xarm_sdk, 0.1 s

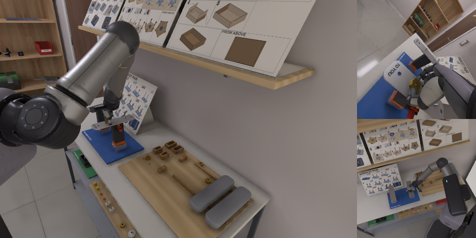R 495 -78 171, 0 1 -100, 78 63 0, 10, tips 13 22 91, 14 54 92, 6 36 54, -8 34 49. Base. Camera -292 -485 655, 88 9 -47, 13 -99 5
arm.set_servo_cartesian([495.0, -77.6, 170.6, 179.9, -0.4, 128.8])
arm.set_gripper_position(110)
arm.move_thumb(13.3, 22.4, 90.8)
arm.move_index(14.5, 54.4, 91.9)
arm.move_middle(5.7, 36.3, 54.2)
arm.move_ring(-8.2, 33.7, 48.9)
base.move(0.0, 0.0, 0.0)

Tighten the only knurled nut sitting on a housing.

arm.set_servo_cartesian([493.7, -81.1, 170.7, 180.0, -0.2, 89.3])
arm.set_gripper_position(0)
arm.move_thumb(14.9, 29.8, 87.8)
arm.move_index(15.6, 46.2, 88.7)
arm.move_middle(5.7, 36.8, 53.1)
arm.move_ring(-8.3, 33.7, 48.4)
